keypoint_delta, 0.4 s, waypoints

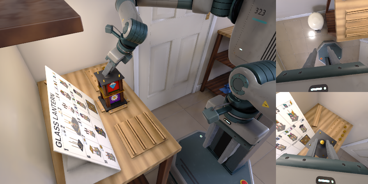R -140 430 639, -50 82 29, 49 0 87, 36. L 224 452 250, 0 100 0, -50 0 86, 46. Base. Camera 630, 0 66 75, 100 1 0

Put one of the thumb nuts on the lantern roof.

R494467516505505491501505494 L500500500 B500500500
